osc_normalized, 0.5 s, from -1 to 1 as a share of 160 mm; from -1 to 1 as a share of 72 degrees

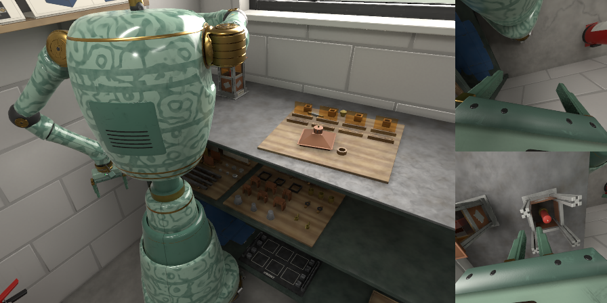R 547 -1 1055, 1 0 -100, -88 48 -1, 22. L 131 324 646, 1 1 -100, -56 83 0, 110. Base. Camera -817 -393 1497, 82 16 -54, 16 -99 -6

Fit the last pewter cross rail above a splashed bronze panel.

[-0.102, -0.629, 0.062, 0.000, 0.005, -0.011, 0.60, 0.000, 0.000, 0.000, 0.000, 0.000, 0.000, -1.00, 0.000, 0.000, 0.000]
